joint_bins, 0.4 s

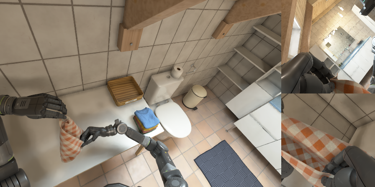R joints 44 26 -41 101 110 -42 34, 438 58 222, -50 87 1, 87 50 0, 0, tips 15 40 124, 21 54 126, 4 49 125, -13 47 122, -27 49 110. L joints 92 17 -20 54 127 -105 -52, 478 100 481, -19 -71 -68, 39 58 -71, 0, tips 15 -42 123, 21 -56 125, 4 -54 125, -13 -51 122, -27 -52 109. Torso joints 249. Base. Camera 167 70 994, 45 -47 -76, -48 -84 23

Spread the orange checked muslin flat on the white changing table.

131 139 129 134 123 125 131 0 128 128 128 128 128 128 128 128 128 128 128 128 128 128 128 123 132 128 141 124 138 136 1 128 128 128 128 128 128 128 128 128 128 128 128 128 128 128 128 128 128 128
